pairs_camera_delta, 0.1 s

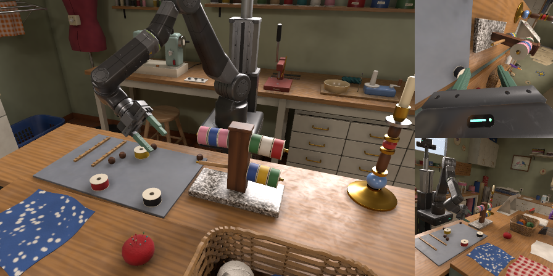R -158 7 861, 69 71 -14, 63 -69 -35, 63. Base. Camera 570, 0 -88 -48

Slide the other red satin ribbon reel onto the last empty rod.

position x=-19 y=+6 z=+0 rotation rx=+9.9 ry=+10.3 rz=-0.1 | base forward=+0 left=+0 turn_left=+0.0
